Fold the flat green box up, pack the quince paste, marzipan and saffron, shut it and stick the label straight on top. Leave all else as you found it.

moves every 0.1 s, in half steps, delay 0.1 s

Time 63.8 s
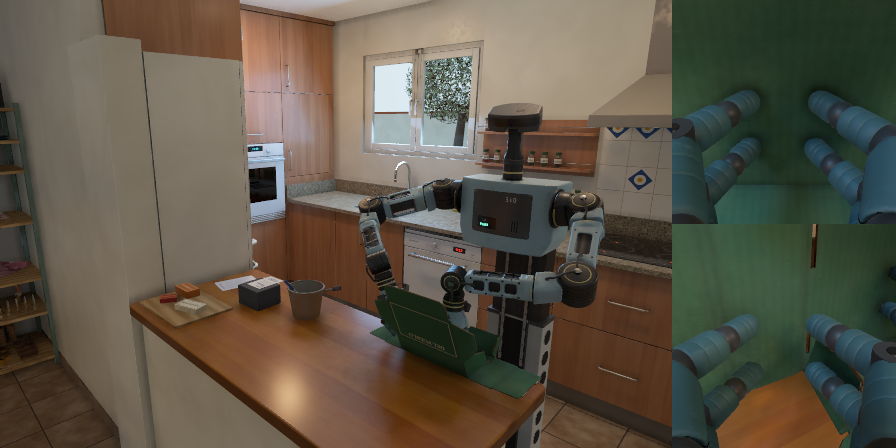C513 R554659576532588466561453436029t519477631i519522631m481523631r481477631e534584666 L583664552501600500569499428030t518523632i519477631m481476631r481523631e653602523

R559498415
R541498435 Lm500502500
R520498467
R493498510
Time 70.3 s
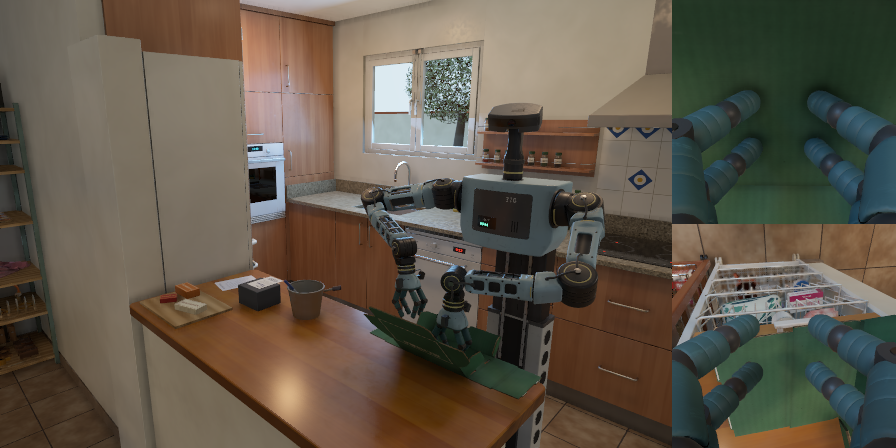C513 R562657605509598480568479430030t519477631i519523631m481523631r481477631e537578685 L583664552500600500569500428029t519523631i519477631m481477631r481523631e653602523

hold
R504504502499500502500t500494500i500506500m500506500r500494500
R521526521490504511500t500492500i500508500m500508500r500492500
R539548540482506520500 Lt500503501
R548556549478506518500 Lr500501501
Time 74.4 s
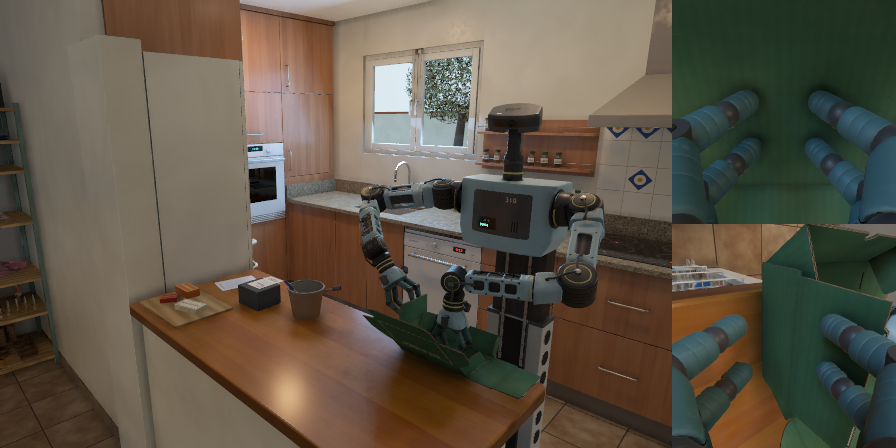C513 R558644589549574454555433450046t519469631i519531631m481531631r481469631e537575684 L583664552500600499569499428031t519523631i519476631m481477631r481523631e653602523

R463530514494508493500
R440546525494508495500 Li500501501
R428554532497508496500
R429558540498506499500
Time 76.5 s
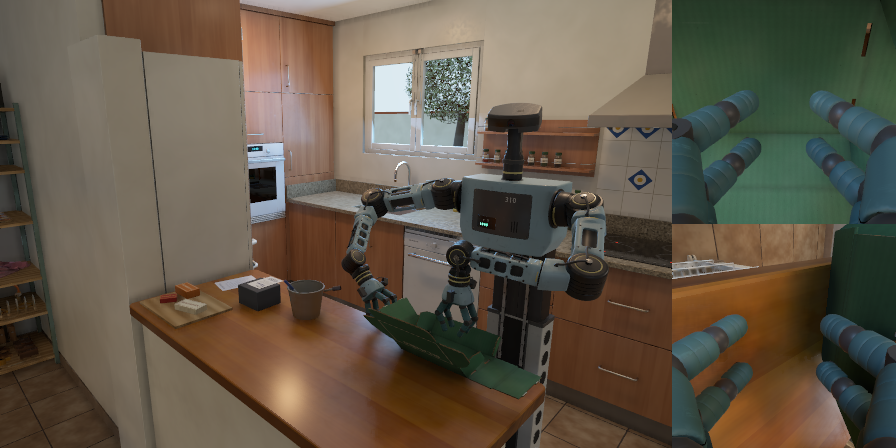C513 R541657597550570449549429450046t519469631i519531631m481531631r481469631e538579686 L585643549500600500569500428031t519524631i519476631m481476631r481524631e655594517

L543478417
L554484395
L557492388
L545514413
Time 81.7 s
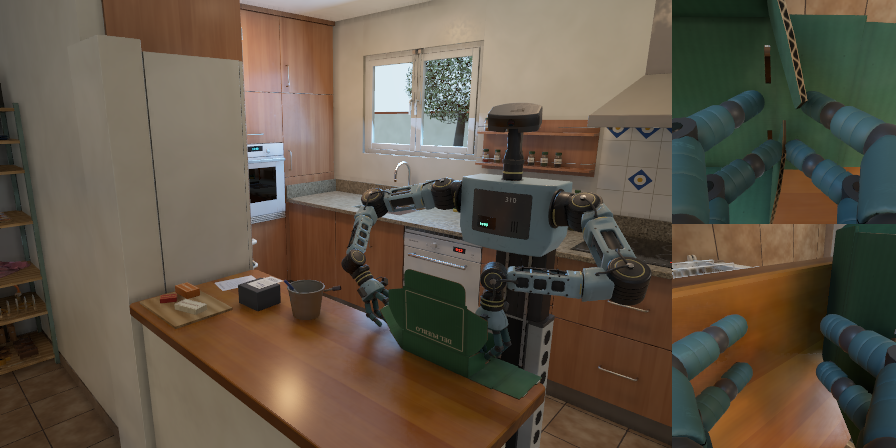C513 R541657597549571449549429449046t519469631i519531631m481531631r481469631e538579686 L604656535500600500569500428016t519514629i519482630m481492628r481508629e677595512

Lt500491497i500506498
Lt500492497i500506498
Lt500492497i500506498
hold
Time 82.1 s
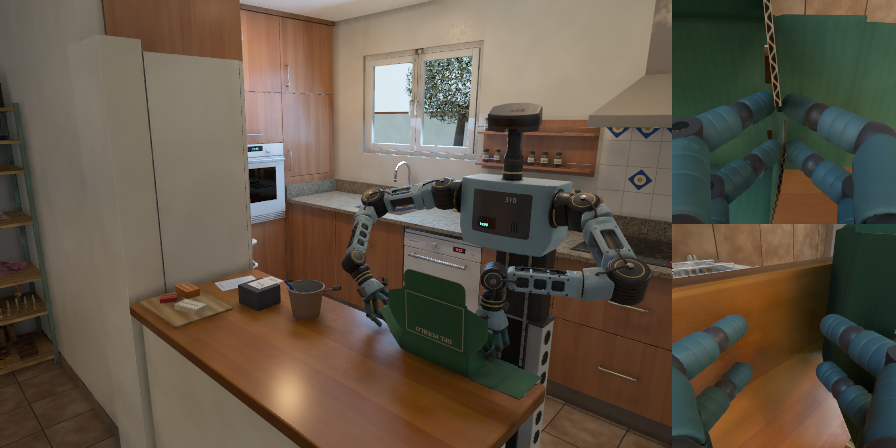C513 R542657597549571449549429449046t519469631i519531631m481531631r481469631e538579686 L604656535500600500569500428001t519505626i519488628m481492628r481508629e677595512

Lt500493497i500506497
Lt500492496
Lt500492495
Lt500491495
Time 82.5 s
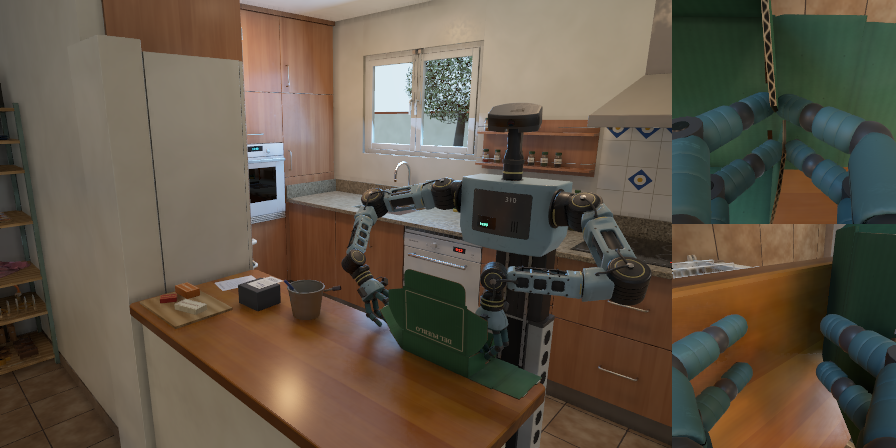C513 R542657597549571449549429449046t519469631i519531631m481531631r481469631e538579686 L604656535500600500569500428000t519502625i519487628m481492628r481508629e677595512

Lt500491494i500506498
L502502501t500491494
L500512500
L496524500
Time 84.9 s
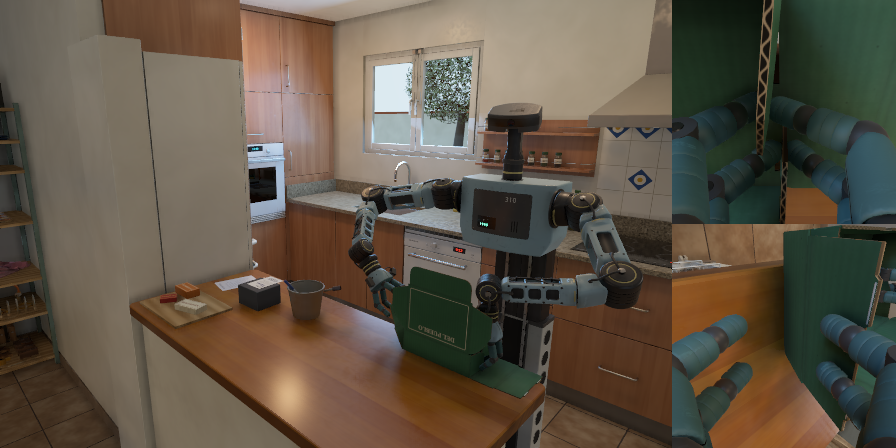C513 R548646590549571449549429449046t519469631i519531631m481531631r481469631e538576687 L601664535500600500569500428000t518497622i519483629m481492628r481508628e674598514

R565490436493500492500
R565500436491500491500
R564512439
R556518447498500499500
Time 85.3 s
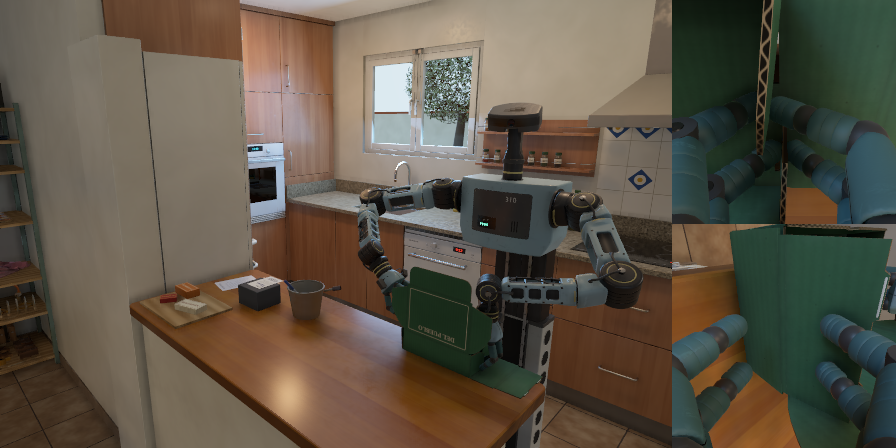C513 R559644580552567447546426452045t519469631i519530631m481530631r481469631e536578679 L601664535500600500569500428000t518497622i519483629m481492628r481508628e674598514

R544522459506500507500
R532522469513500515500m500502500e485494447
R525520479523498522500i500501501e482476443
R518516486528498526500m500503500
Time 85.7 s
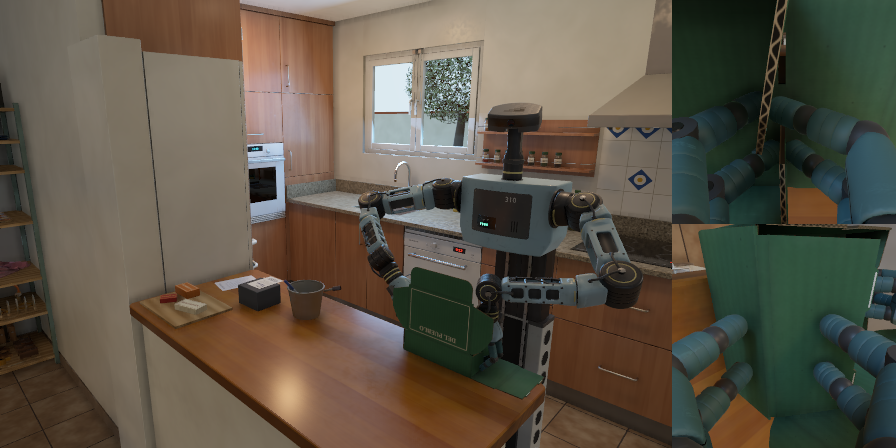C513 R564647575550570449549429450045t519469631i519531631m481529631r481469631e534579674 L601664535500600500569500428000t518497622i519483629m481492628r481508628e674598514

R511510492523500522500
R504506497515500516500m500503501
Rm500500501
Ri500500499
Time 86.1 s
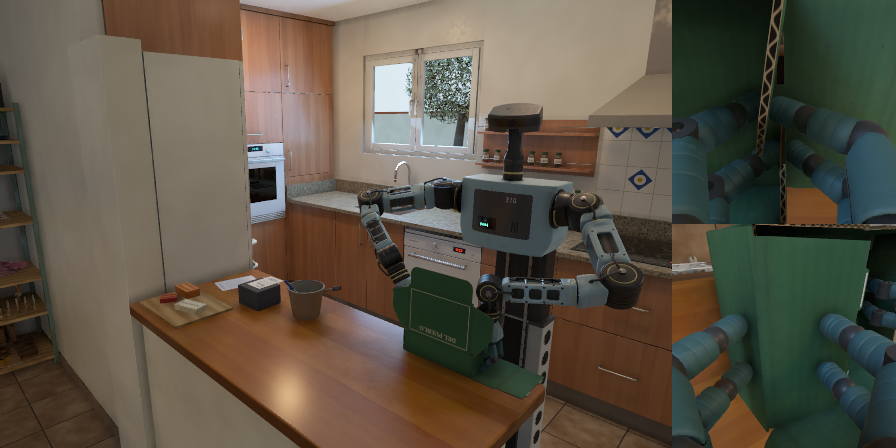C513 R565649573542580458556441443046t519469631i519532632m481532631r481469631e532575667 L601664535500600500569500428000t518497622i519483629m481492628r481508628e674599514

Rm500499500
hold
R503500499501500503500t500505500i500495500m500494499r500505500
R504506497513500510500m500495500
R505512498523500522500r500505500
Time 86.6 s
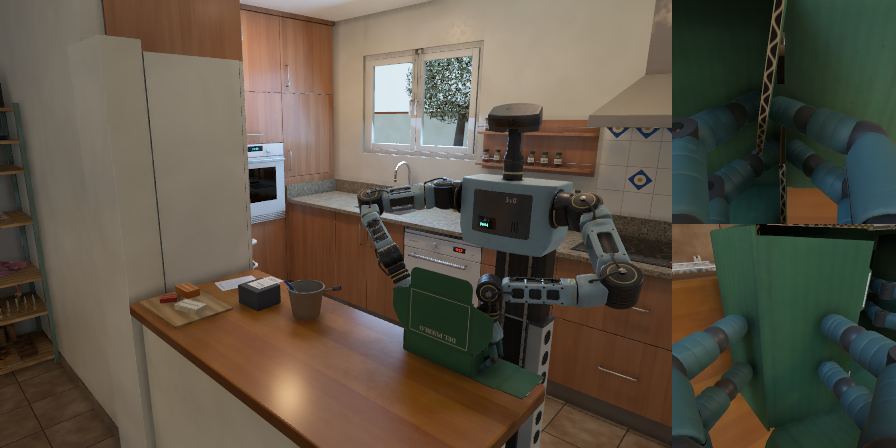C513 R565649573541581458557441442043t519471631i519531631m481532631r481470631e532575666 L601664535500600500569500428000t518497622i519483629m481492628r481508628e674599514

R505520498532500530500t500499500i500495500m500495500r500501500
R505524498537500535500i500495500m500495500r500499500
R504528497538500537500m500494500
R503530499538502537500t500501500i500499500m500498500r500501500
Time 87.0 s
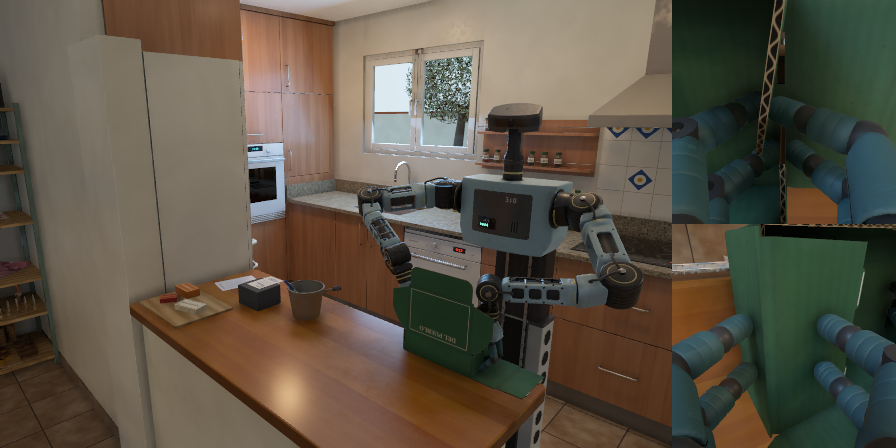C513 R566652573529592472564460435040t519472631i519528631m481529631r481472631e532572655 L601664535500600500569500428000t518497622i519483629m481492628r481508628e674599514

R503530499538500537500t500507499i500492498m500491498r500510498
R504530497538500537500e520484390
R504530495538500537500t500506499i500492498m500492498r500509498e527488389
R504526495536500537500t500504500i500494499m500494499r500507499
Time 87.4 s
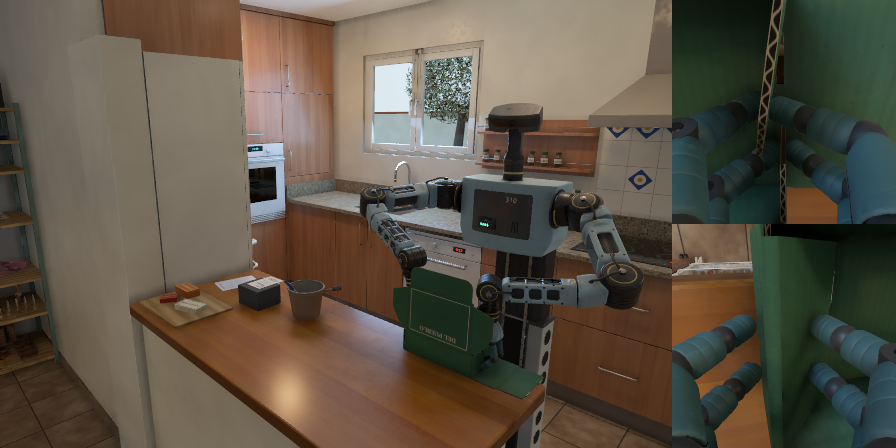C513 R566657573510599491570487429029t519477630i519522630m481522630r481479630e534570640 L601664535500600500569500428000t518497622i519483629m481492628r481507628e674599514

R504518495527500528500t500504499i500494499m500494499r500507499
Ri500494499m500494499r500508498
Rt500504499i500495499m500495499r500509498
Rt500505499i500495499m500495499r500510497
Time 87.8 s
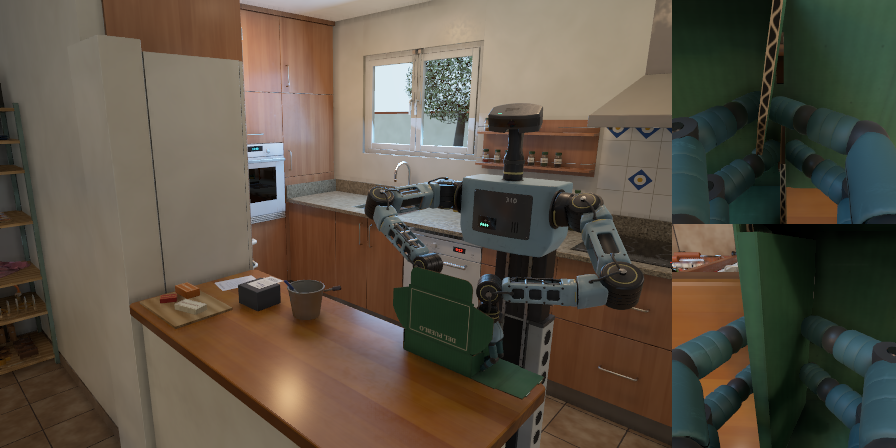C513 R565660573496600504570506429022t519479630i519518629m481518629r481480630e537569631 L601664535500600500569500428000t518497622i519483629m481492628r481507628e674599514

Rt500503500i500499500m500499500r500507498
R504502500t499500500i500502501m500502500r500504499
Rm500502500r500505499
R502500501497500496500t500507498i500491497m500491497r500514495
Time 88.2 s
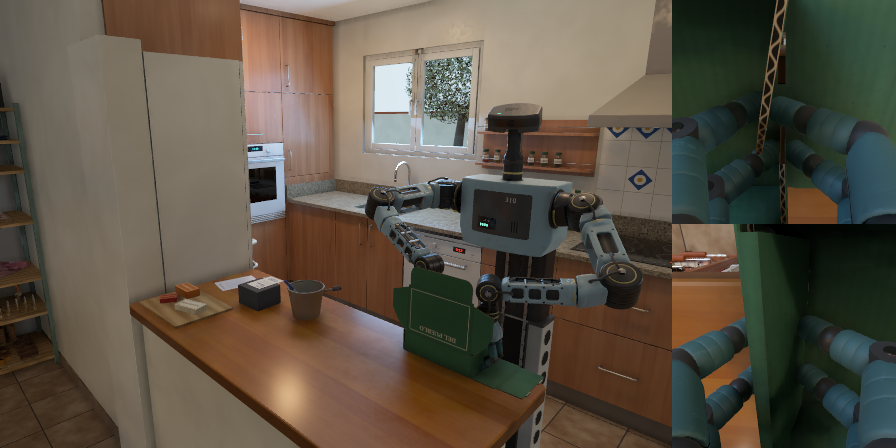C513 R565660573495600505570508429019t519481630i519516629m481517629r481481630e537569630 L601664535500600500569500428000t518497622i519483629m481492628r481508628e674599514

R501500503494500493500t500509497i500489496m500489496r500516494
R497498505490500489500t500512496i500484494m500485495r500520493
R497496507484500486500t500511497i500486495m500486495r500518493
R496494509483500483500t500510497i500487495m500487495r500518493
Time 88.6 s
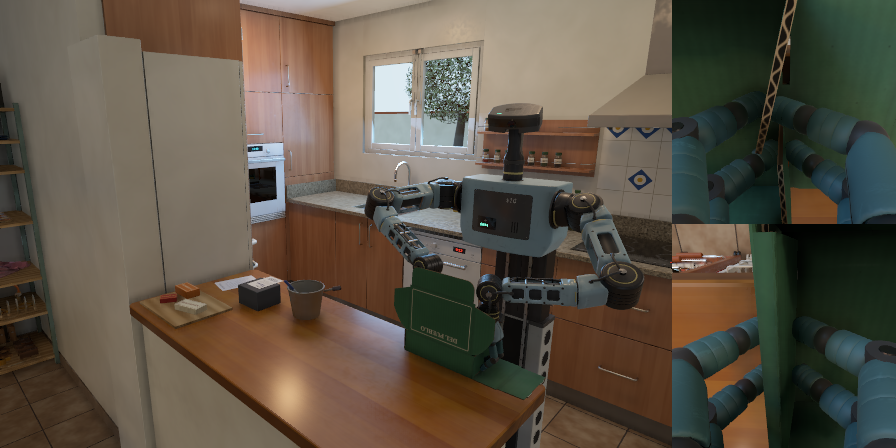C513 R565660573497600503570505428008t518486628i519511627m481511627r481487628e537569632 L602664535500600500569500428000t518497622i519483629m481492628r481508628e675599514

R494494508483500485500i500487495m500487495r500517493
R494496508484498486500t500508497i500485493m500485493r500517492
R494498508488498488500i500483491m500483491r500518491
R496498509t500509496i500481490m500481490
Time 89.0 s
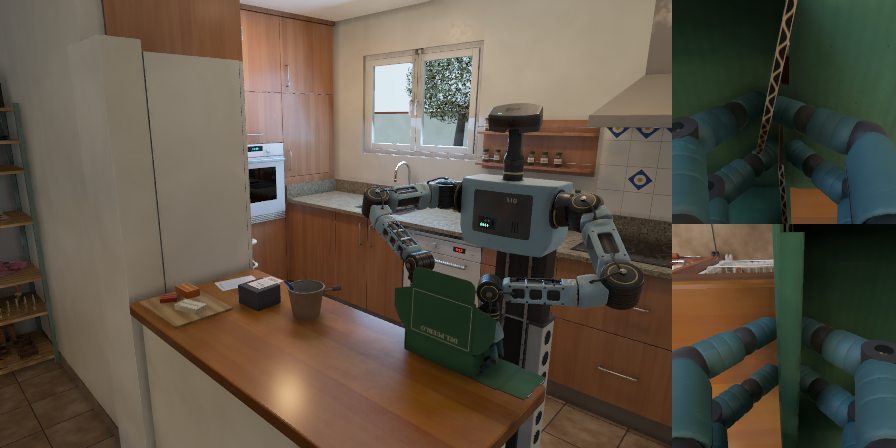C513 R564659574505600495570493428004t518490628i519511628m481511628r481491628e534570640 L602664535500600500569500428000t518497622i519483629m481492628r481507628e675599514

R497498505495500496500i500480489m500480490r500519490
Rt500510496i500479488m500479489r500520489
R501500503t500510495i500478487m500478488r500521488
Rt500511495i500477487m500477487r500522488
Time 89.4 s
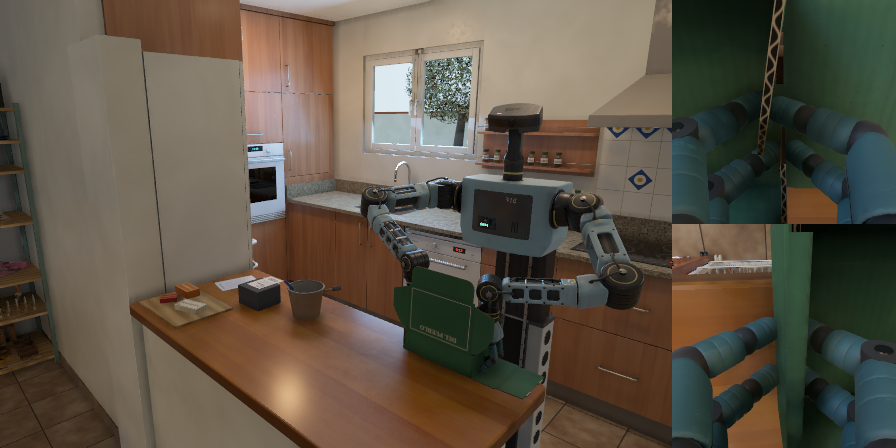C513 R564659575508599491569488429004t518490628i519510628m481510628r481491628e533570643 L602664535500600500569500428000t518497622i519483629m481492628r481507628e675599514

Ri500476486m500476486r500523487
Rt500512494i500475485m500475485r500524486
Rt500513494i500474484m500474484r500525485
Rt500514493i500473483m500473483r500526484
Ri500472482m500473482r500527483
hold
Rt500510495i500478487m500478487r500522488
Rt500507497i499483491m499483491r499517492
R502500501505500504500t500504498i499486493m499487493r499513494
R502504501509500509500t500503500i499489495m499489495r499511496
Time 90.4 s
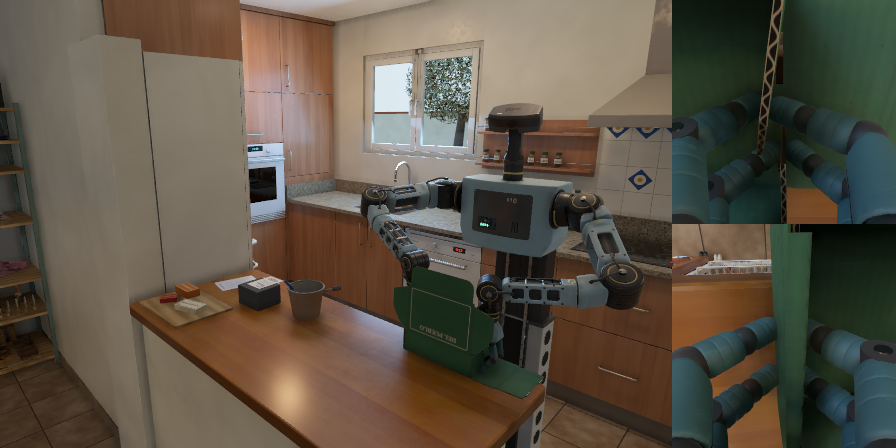C513 R564660575508599492569489429004t518490628i519510628m481510628r481490628e533570643 L602664535500600500569500428000t518497622i519483629m481492628r481507628e674599514

R503506499514500513500t501502500i499490495m499491496r499509496
R503508499516500514500t501501500i499492496m499492497r499508497
Ri499493497m499493497r499508497
Ri499494497m499494497r499507497
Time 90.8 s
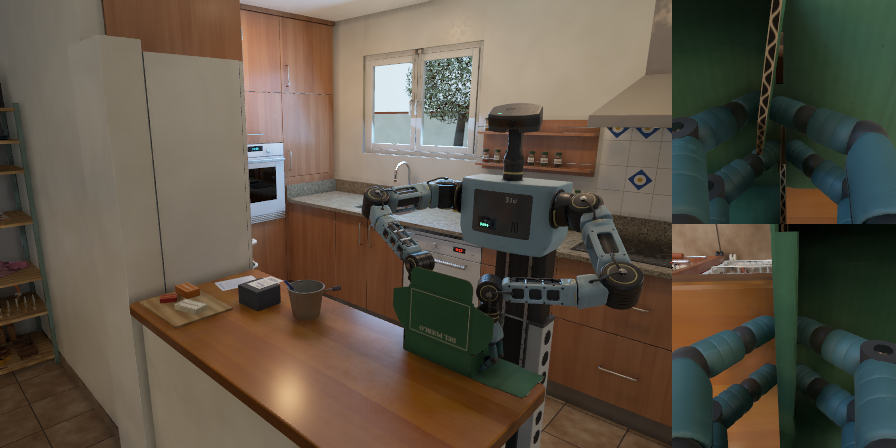C513 R564660575502600498570497428005t519489629i519510628m481510628r481490629e534570639 L602664535500600500569500428000t518497622i519483629m481492628r481507628e674599514

R502506501t500501500i499495498m499495498r499507497
R502506501502498501500i499495498m499496498r499507497
Rm499496499r499507498
Ri499496499m499497499r499507498
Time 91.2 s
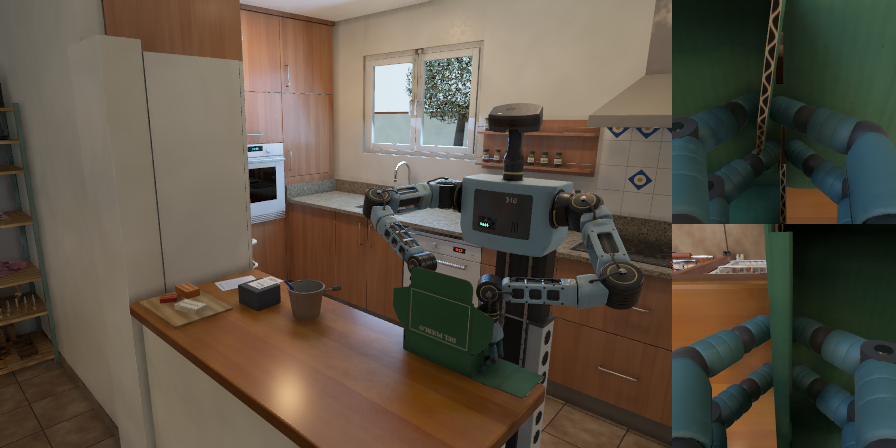C513 R564660575500600500570500428006t519488629i519510628m481510628r481489629e535570636 L602664535500600500569500428000t518497622i519483629m481492628r481507628e674599514

Ri499497499r499505498
Rt500501500i500499500m500499500r500502499
Rt500499500i500501500m500501500r500499500
Rt500497500i500503500m500503500r500497500
Rt500495500i500505500m500505500r500496500
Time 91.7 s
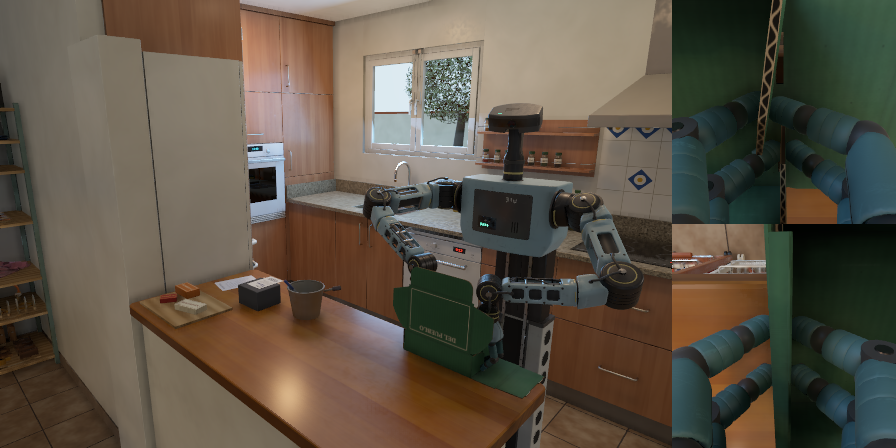C513 R564661575500600500570500429007t519487629i519511628m481511628r481487629e535570636 L602664535500600500569500428000t518497622i519483629m481492628r481507628e674599514

Rt500488501i500512501m500512501r500489501
Ri500515502m500515502r500489501
Ri500515502m500515502r500491501
Rt499497501i500512502m500512502r500495501
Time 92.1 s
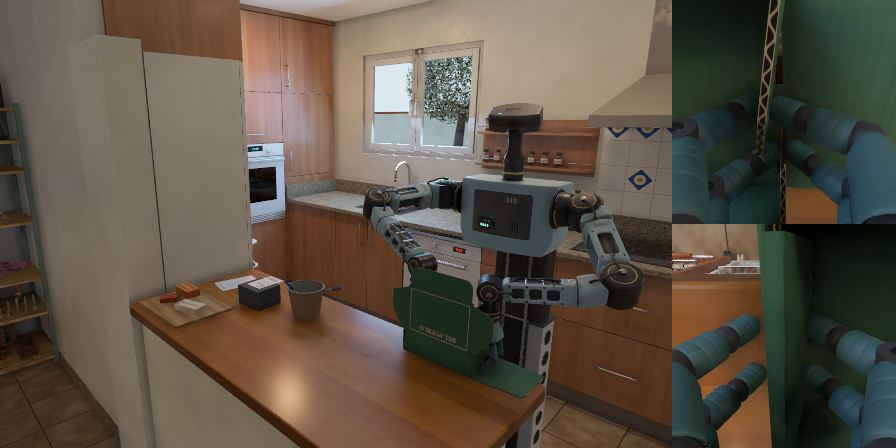C513 R564661575500600500570500429031t519476630i519523630m481523630r481478630e535570636 L602664535500600500569500428000t518497622i519483629m481492628r481507628e674599514

Ri500508501m500508501
Ri500505501m500505501
Ri500501501m500501501r500499501
R499496502i500499501m500499501
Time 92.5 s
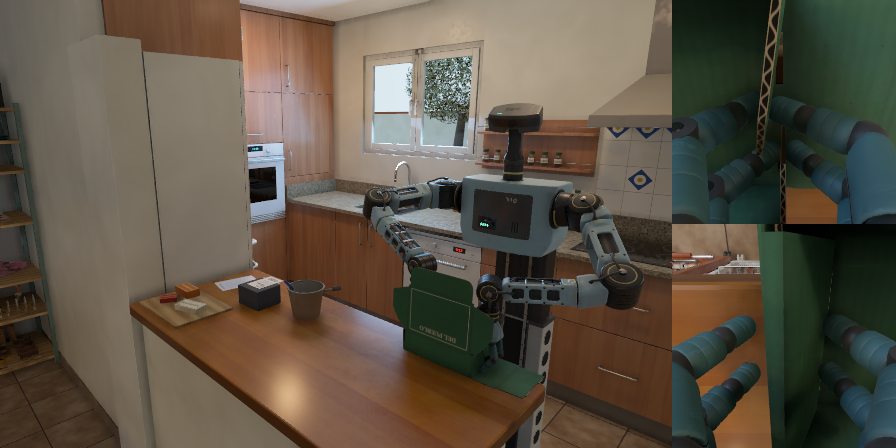C513 R564661575500600500570500429042t518474631i519533631m481533631r481475630e535570636 L602664535500600500569500428000t518497622i519483629m481492628r481507628e674599514

R499462502i500497500m500497500
R499424502i500495500m500495500e492460516
R501408503i500494500m500494500e493450519
R501416503t500499500
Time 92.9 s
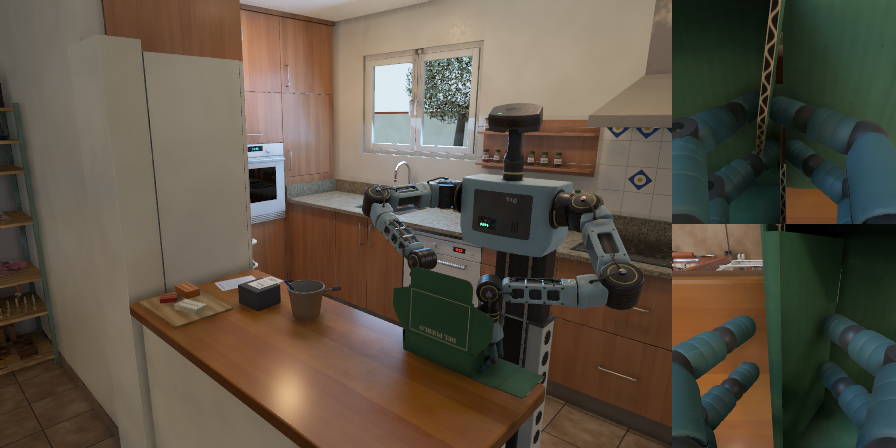C513 R564655575500600500570500429040t518475631i519531632m481531632r481474631e535568637 L602664535500600500569500428000t518497622i519483629m481492628r481508628e674599514

R497442507i500495499m500495499
R493462510
R482476520
R473488529
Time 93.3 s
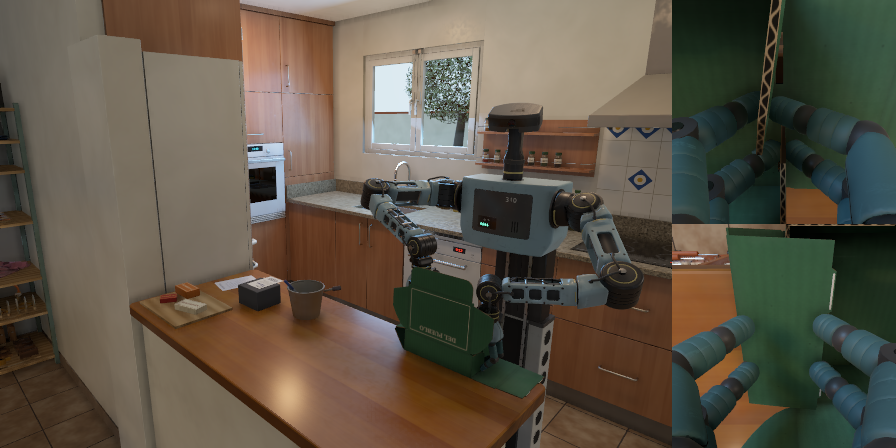C513 R563645576500600500570500429036t518474631i519526631m481526631r481474631e534562641 L602664535500600500569500428000t518497622i519483629m481492628r481508628e674599514

R476502528
R484516521
R493526510m500501500
R498532504
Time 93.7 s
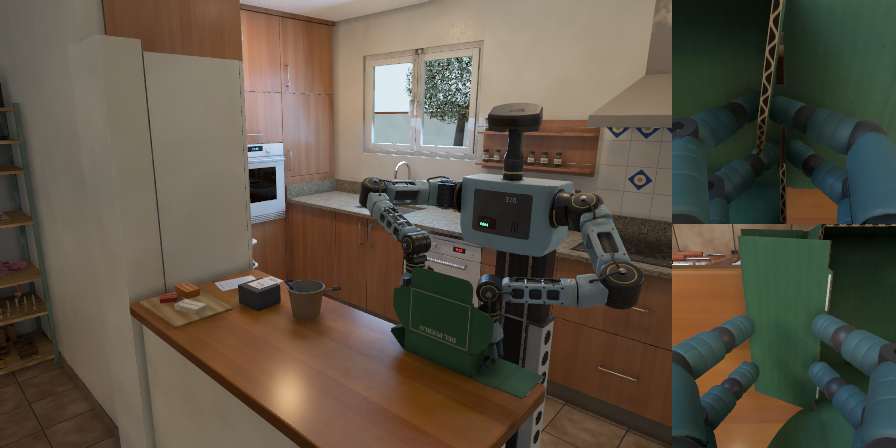C513 R560645579500600500570500429036t518474631i519526631m481526631r481474631e533562645 L601664535500600500569500428000t518497622i519483629m481492628r481508628e674599514

R502534501
R502532501i500501500
R500530504m500501501
Ri500503502
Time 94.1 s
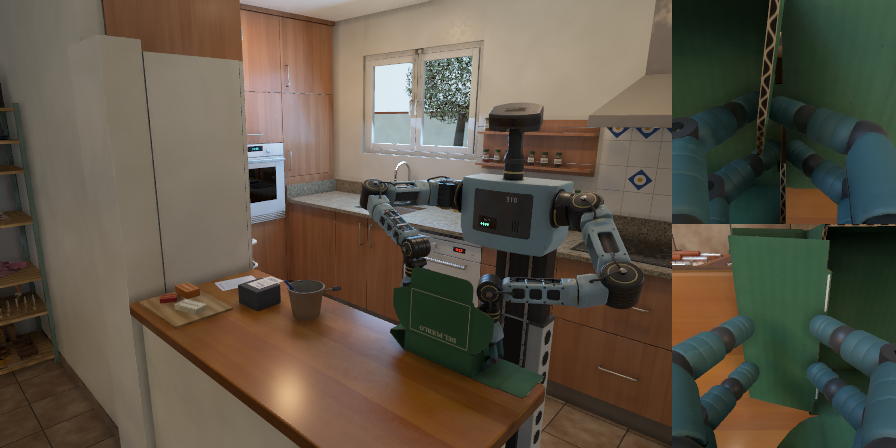C513 R560648579501600499570499429033t518474631i519523629m481524629r481474631e533564645 L602664535500600500569500428000t518497622i519483629m481492628r481508628e674598514

Rm500504503
R497526505i500505503
Rm500505503
Ri500506504
Ri500507504m500506504
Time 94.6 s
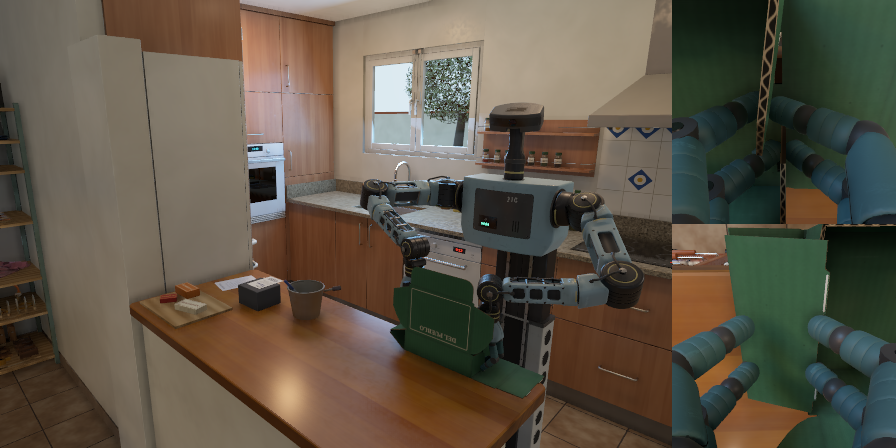C513 R560648579501600497570497429033t518474631i519523629m481523629r481474631e532564646 L602664535500600500569500428000t518497622i519483629m481492628r481508628e674599514

Rm500507504
R497524505t500495500i500514504m500513504r500495500
R497502505i500515503m500515503
R497474505505502503500i500517503m500516503e502480496
R495452506497500496500i500516502m500515502
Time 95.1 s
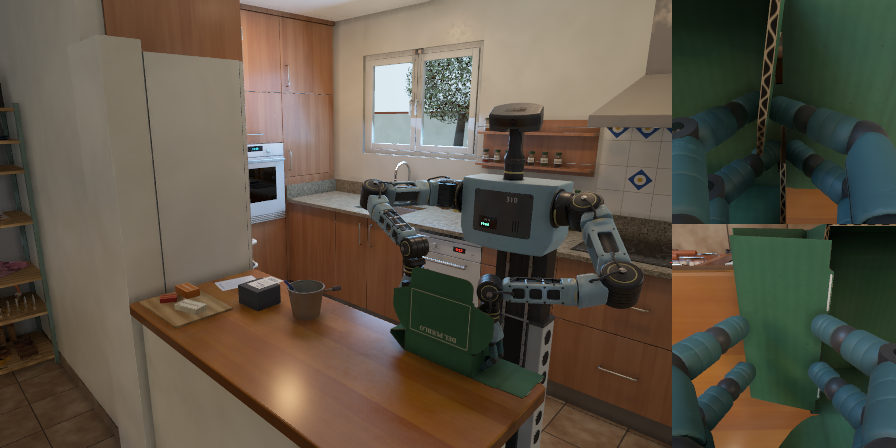C513 R559648580501600498570498429041t518470631i519527631m481527631r481471631e532564646 L602664535500600500569500428000t518497622i519483629m481492628r481508628e674599514

R493438510486500487500i500513501m500512501 Lt500495499
R488450516475500477500i500498499m500498499 Lt500496501
R483474523468500470500i500493498m500493498 Li500506498
R479496526464500463500i500491498 Lt501496500
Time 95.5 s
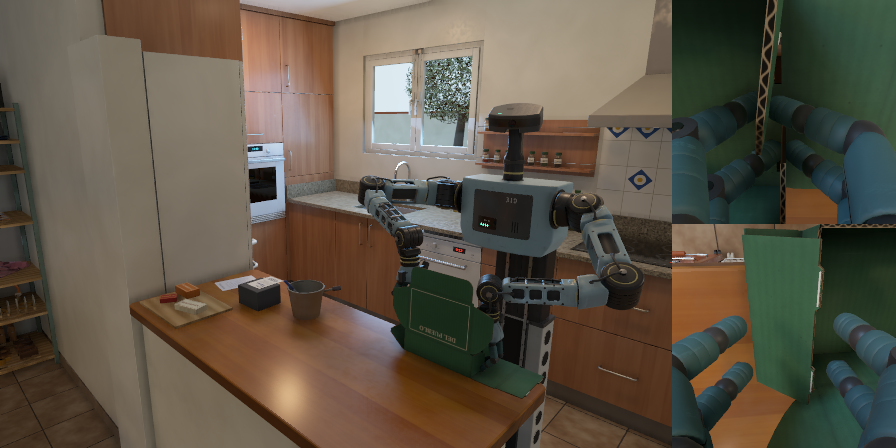C513 R558640581509599491570487429053t518469631i519539633m481538633r481469631e531561653 L602664534500600500569500428000t518497624i519482630m481492628r481508628e674599514

R477508525462498463500m500495499 Lt501493497
R477512525460498462500 Lt501491494
R477512525460498462500
R477512525460500462500
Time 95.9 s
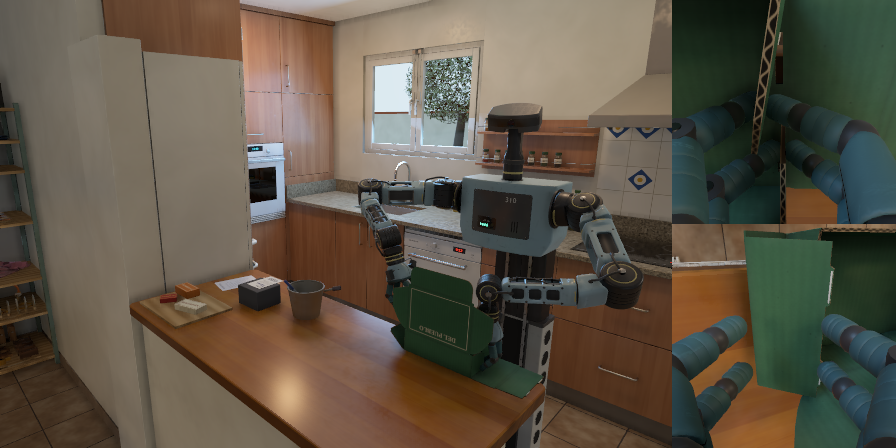C513 R555641584529592472565460435047t518469631i519532631m481532631r481469631e532566670 L601664535500600500569500428000t519495624i519480630m481492628r481508628e675599514

R478512523461500464500
R483510518471502473500
hold
hold
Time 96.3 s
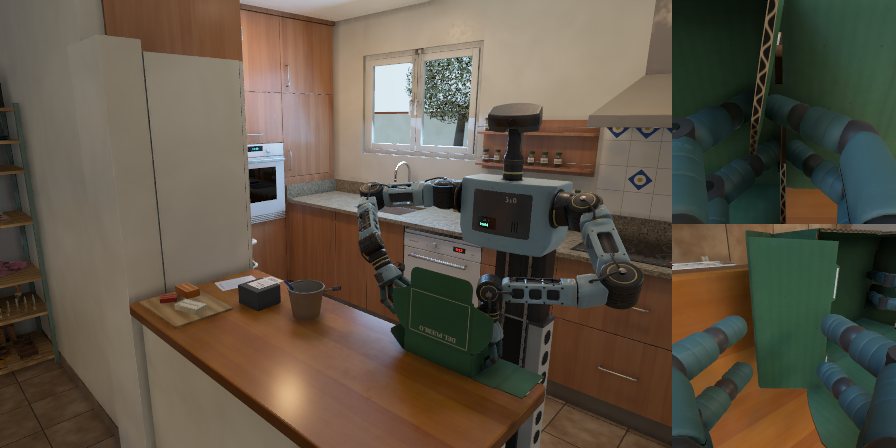C513 R552643587545578456555438445046t518469631i519531631m481531631r481469631e535571681 L601664535500600500569500428000t519494623i519480630m481492628r481508628e675599514

Li500506498
hold
hold
hold
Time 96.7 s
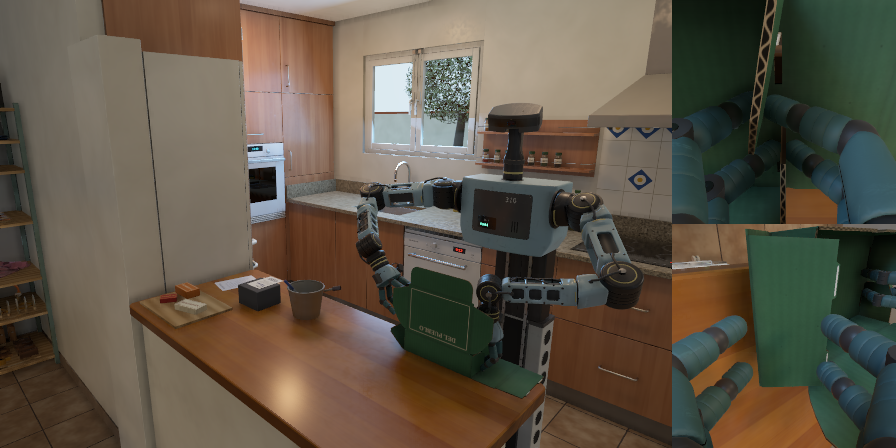C513 R552643587546577455554436446046t518469631i519531631m481531631r481469631e536572683 L602664535500600500569500428000t519494623i519479630m481492628r481508628e674599514

R504512500495500496500
R508524497491500491500
R515532492489502490500
R520532485491502491500
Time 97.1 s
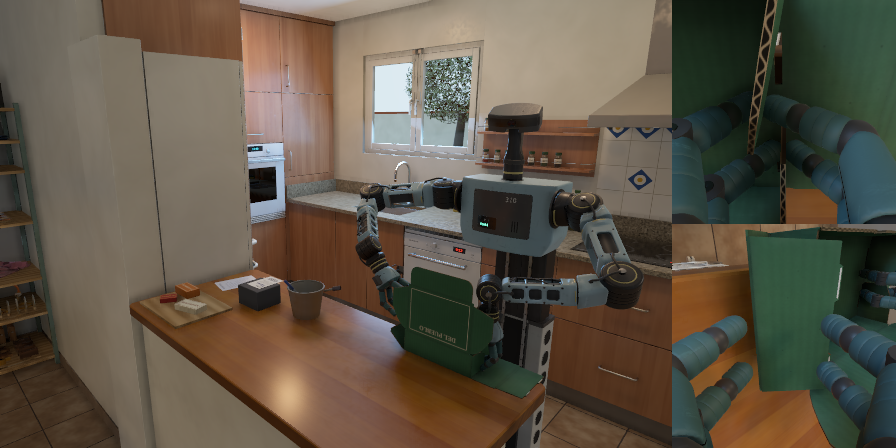C513 R552645587548574453552433447046t518469631i519531631m481531631r481469631e536573682 L602664535500600500569500428000t519494623i519479630m481492628r481508628e674599514

R530522474e491508472
R536514466499500502500
R542506458506500507500
R548504454510500511500
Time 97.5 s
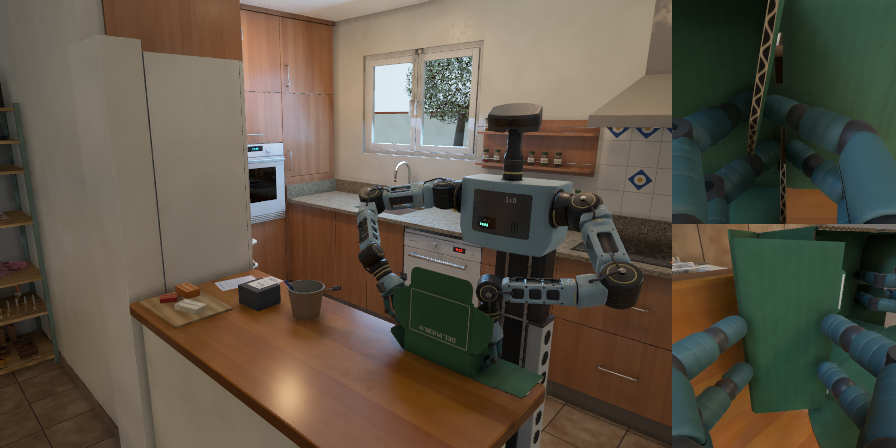C513 R557648582548572451551431449046t518469631i519531631m481531631r481469631e534575678 L602664535500600500569500428000t519494623i519479630m481492628r481508628e674599514

R552506449516500514500
R555510448517500515500
R542508458514500513500
Rr500499500
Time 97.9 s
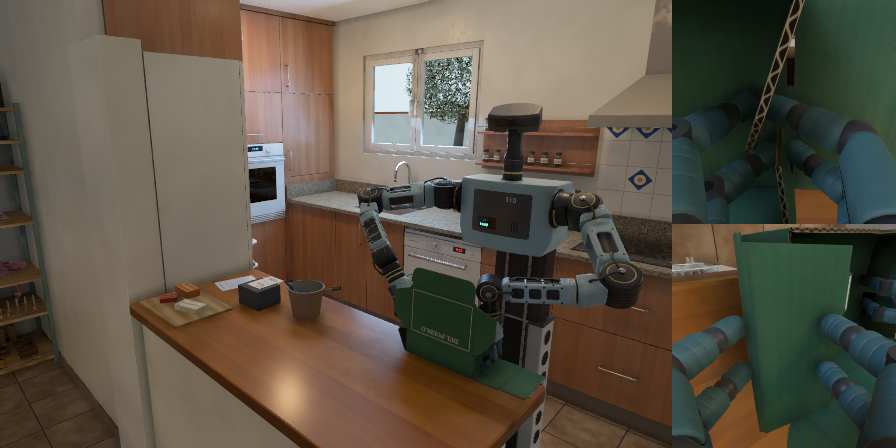C513 R564649575544579456555438444047t518468631i519531631m481531631r481469631e532573670 L602664535500600500569500428000t519494623i519478630m481492628r481508629e674599514

hold
Rt501501500
hold
Rr500501500
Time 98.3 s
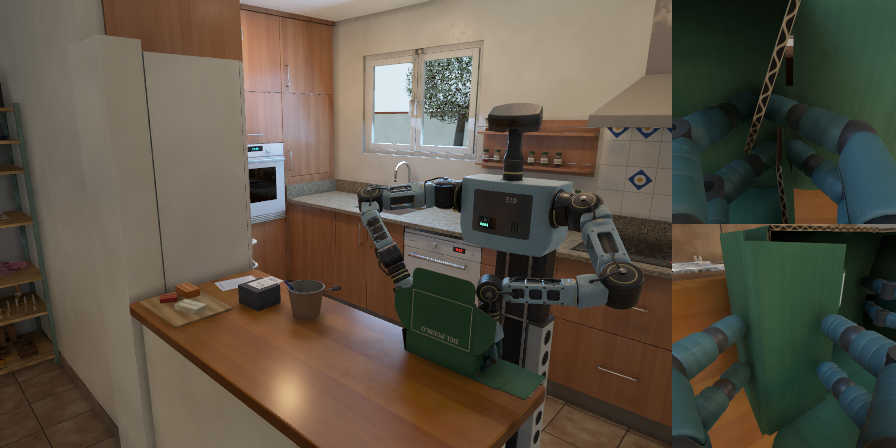C513 R565649574541581458557441442047t519468631i519531631m481531631r481468631e532572665 L602664535500600500569500428000t519493623i519478630m481492628r481508629e675599514

hold
L500508500
R503500499 L499512502
R508500493
R511502485500498500500r500502500 L500512500
R511502485t499502500
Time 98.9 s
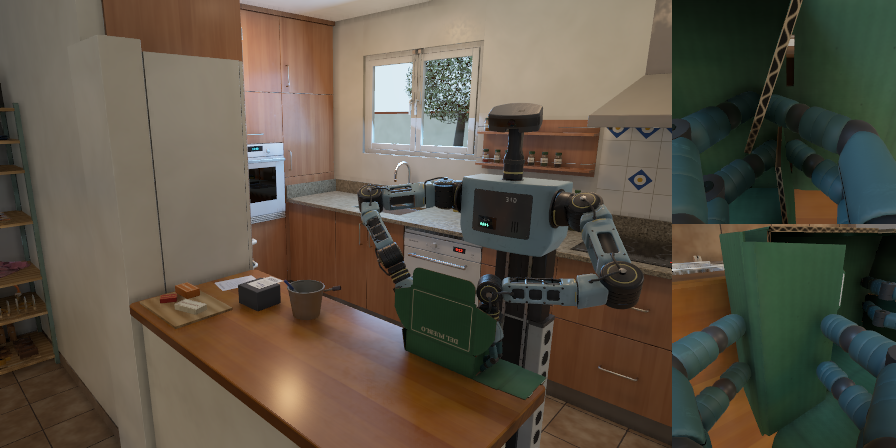C513 R565649574541581458557441442047t519468631i519531631m481531631r481468631e532572665 L602664535500600500569501428000t519493623i519479629m481492628r481508629e674599514

Li500504499
Lr500496499
L500512500498498499500i500504500
R502500496
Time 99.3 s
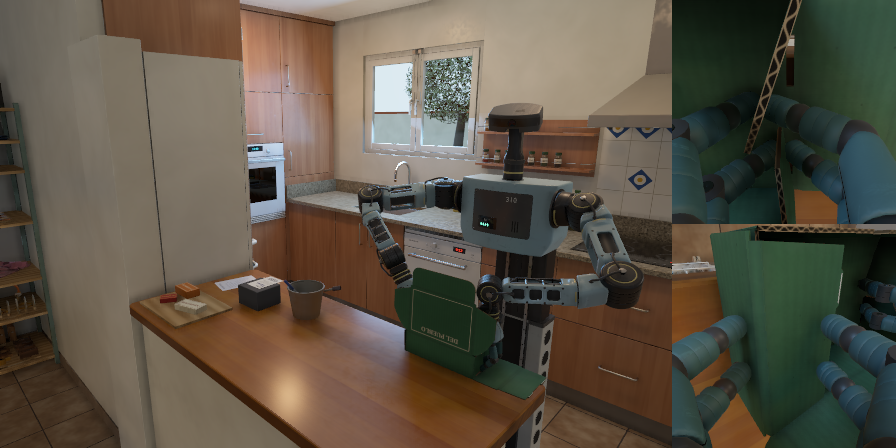C513 R567650572541581459558441443046t518469631i519531631m481531631r481468631e532573663 L602665535500600500569501428000t519493623i519478629m481492628r481507628e674599514

Rr500502500
R502502496502500501500t500501500i500495500m500495500r500501500
R502506496511500510500
R504510495521500521500t501500500m500495500e497472450
R504518495530500530500i500495500m500494500e498462428
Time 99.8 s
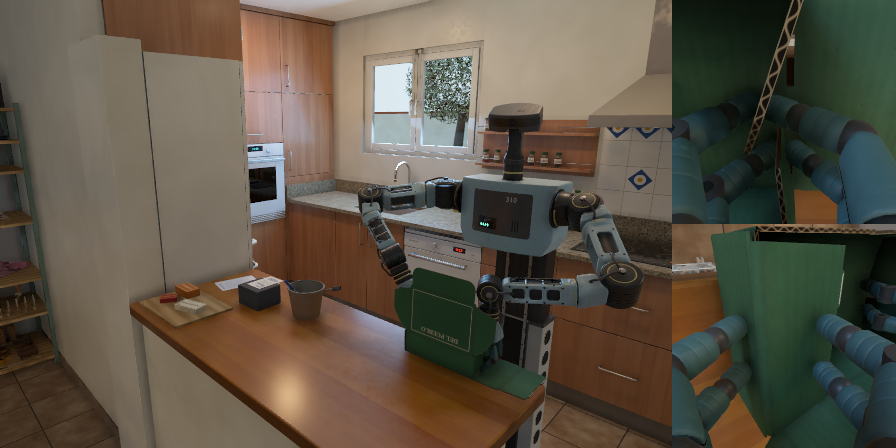C513 R567650572540583461559444441043t518469631i519528631m481528631r481468631e532572662 L602665535500600500569501428000t519493623i519479629m481492628r481507628e674599514

R503522495534500536500t500505499i500493499m500492498r500508499e502460415
R502526496536500537500t500507499i500492498m500492498r500510498e508466407
R499528497538502537500t500507499i500493498m500493498r500510498
R500530496538500537500t500506500i500494499m500494499r500508499
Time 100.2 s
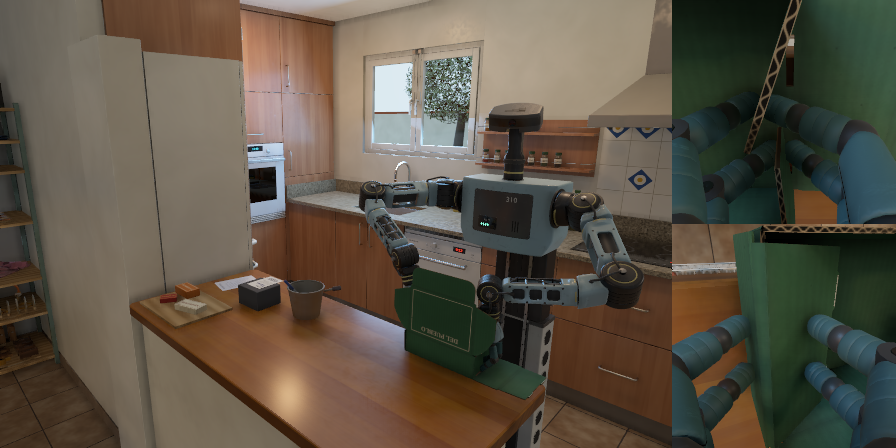C513 R567654572524594477567466434033t519473630i519522630m481522630r481473630e532567650 L602665535500600501569501428000t519493623i519478629m481492628r481507628e674599514

R503530495537500539500t500504499i500495499m500495499
R503530493537500539500t500506499i500493499m500493499r500508499
R505526494536500537500t500507498i500493498m500492498r500510498
R503518495525500527500t500507499i500492498m500492498r500511498
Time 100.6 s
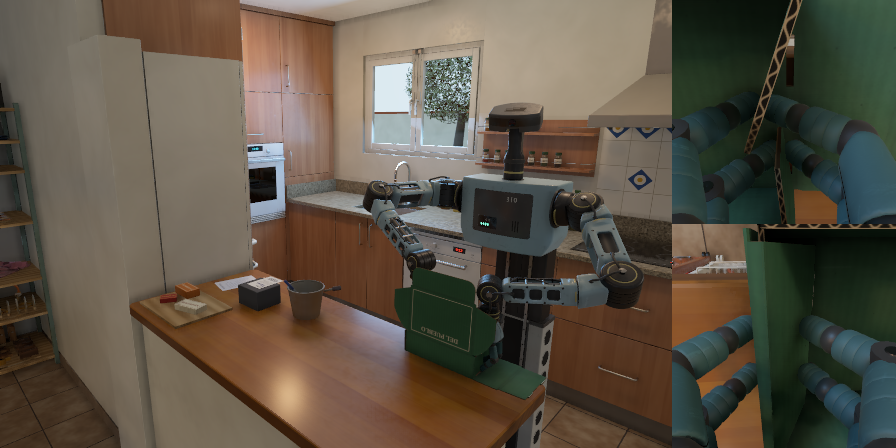C513 R567659572502600498571498429020t519478630i519515629m481515629r481478630e537564631 L602665535500600501569501428000t519493623i519478629m481492628r481507628e674599514

R504512497515500516500t500507499i500493498m500493498r500512497
Rt500508499i500493499m500494499r500513497
Rt500504499i500499500m500499500r500508498
Rt500502500i500503502m500503502r500504499
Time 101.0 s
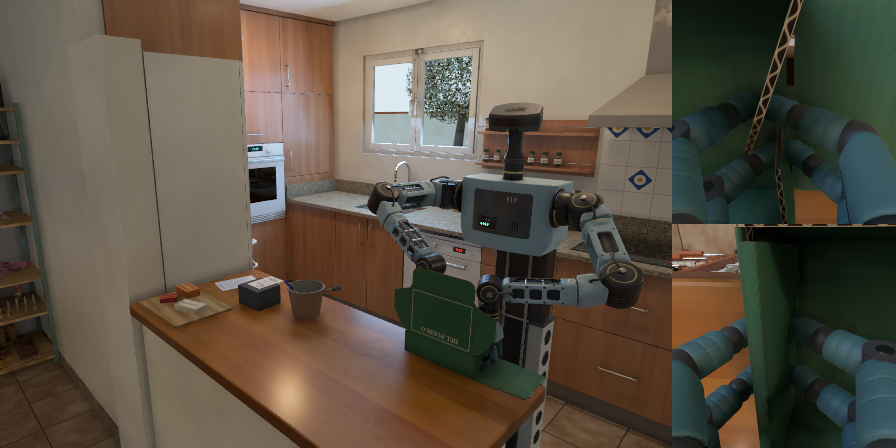C513 R567660572495600505570507429012t519481630i519510628m481510628r481481630e539564626 L602665535500600500569501428000t519493623i519479629m481492628r481507628e674599514

Rt499500500i500506502m500506502r500501500
Rt500501500i500504502m500504502r500503500
R501502498497500496500t500511497i500489496m500489496r500517494
R497500501494500493500t500514495i500484493m500484493r500521492
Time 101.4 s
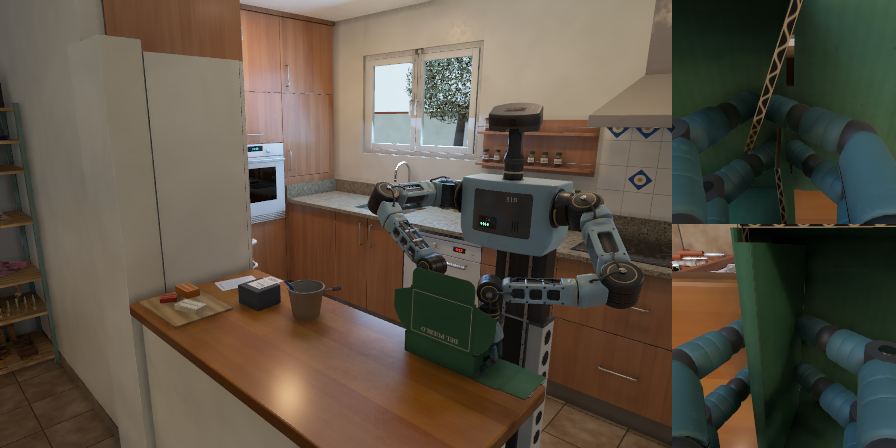C513 R567660572495600505571507429017t519480630i519513629m481514630r481480630e539564626 L602665535500600501569501428000t519493623i519478629m481492628r481507628e674599514

R496498503490500489500t500516495i500482492m500482492r500524491
R496496503484500486500t500515494m500487494r500523490
R497494501483500483500t500514495i500489495r500522490
R496494503483500483500t500514494i500487494m500488494r500523489e481500546
